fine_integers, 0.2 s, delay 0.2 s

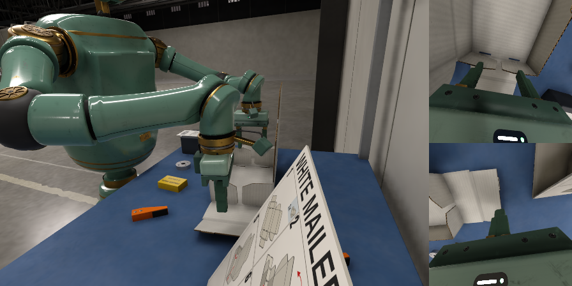R 527 -277 98, 1 1 -100, 19 -98 -1, 0. L 501 120 83, 0 0 -100, -100 -6 0, 72. Base. Camera 677 -672 377, -35 88 -33, 93 35 -6
52669,-27709,9845,-31200,-3024,-140,0,50080,12041,8333,22906,-21480,-47,7244,0,0,0

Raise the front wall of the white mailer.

53023,-29459,6599,-31462,-1081,-77,0,50164,12138,7415,22844,-21425,-155,7318,-4,-1,0
